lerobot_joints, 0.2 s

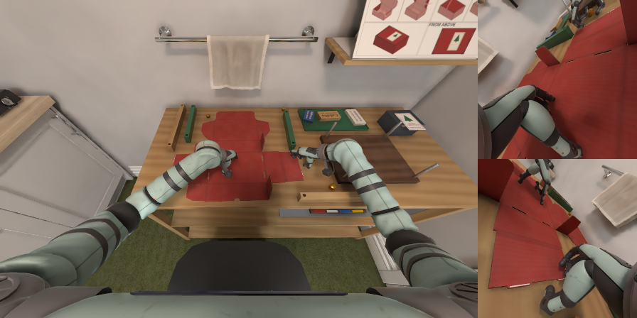R joints 20 36 -11 90 83 -73 -16, 501 -259 9, 7 8 -99, 68 72 11, 27, tips 13 12 91, 13 66 91, 5 37 62. L joints 35 22 -42 97 47 -82 46, 479 36 10, -1 1 -100, -85 52 1, 61, tips 12 9 102, 13 -91 103, 5 -37 63. Torso joints 285. Base. Head 0 50. Camera 109 0 583, 58 0 -82, 0 -100 0
{"right_j1.pos": 20.4, "right_j2.pos": 36.5, "right_j3.pos": -10.5, "right_j4.pos": 90.1, "right_j5.pos": 83.4, "right_j6.pos": -73.4, "right_j7.pos": -16.0, "right_grip.pos": 33, "right_thumb_x.pos": 13.4, "right_thumb_y.pos": 12.2, "right_thumb_z.pos": 90.6, "right_index_x.pos": 13.3, "right_index_y.pos": 66.1, "right_index_z.pos": 90.9, "right_middle_x.pos": 4.9, "right_middle_y.pos": 36.9, "right_middle_z.pos": 62.4, "left_j1.pos": 35.4, "left_j2.pos": 21.8, "left_j3.pos": -41.6, "left_j4.pos": 96.8, "left_j5.pos": 47.0, "left_j6.pos": -81.6, "left_j7.pos": 46.1, "left_grip.pos": 75, "left_thumb_x.pos": 12.3, "left_thumb_y.pos": 9.4, "left_thumb_z.pos": 101.9, "left_index_x.pos": 12.7, "left_index_y.pos": -90.9, "left_index_z.pos": 103.0, "left_middle_x.pos": 4.9, "left_middle_y.pos": -36.8, "left_middle_z.pos": 62.6, "t1.pos": 285.4, "forward.pos": 0.0, "left.pos": 0.0, "turn_left.pos": 0.0, "pan.pos": 0.1, "tilt.pos": 50.0}

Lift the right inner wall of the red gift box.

{"right_j1.pos": 21.0, "right_j2.pos": 35.7, "right_j3.pos": -11.5, "right_j4.pos": 88.5, "right_j5.pos": 82.3, "right_j6.pos": -73.1, "right_j7.pos": -16.2, "right_grip.pos": 33, "right_thumb_x.pos": 12.8, "right_thumb_y.pos": 11.7, "right_thumb_z.pos": 90.9, "right_index_x.pos": 13.2, "right_index_y.pos": 65.8, "right_index_z.pos": 91.0, "right_middle_x.pos": 4.9, "right_middle_y.pos": 36.0, "right_middle_z.pos": 62.6, "left_j1.pos": 35.0, "left_j2.pos": 21.5, "left_j3.pos": -42.0, "left_j4.pos": 96.0, "left_j5.pos": 45.9, "left_j6.pos": -80.3, "left_j7.pos": 45.9, "left_grip.pos": 57, "left_thumb_x.pos": 17.1, "left_thumb_y.pos": 6.1, "left_thumb_z.pos": 102.2, "left_index_x.pos": 13.8, "left_index_y.pos": -91.0, "left_index_z.pos": 102.0, "left_middle_x.pos": 4.9, "left_middle_y.pos": -36.8, "left_middle_z.pos": 62.5, "t1.pos": 284.9, "forward.pos": 0.0, "left.pos": -0.1, "turn_left.pos": 0.0, "pan.pos": 0.1, "tilt.pos": 50.0}
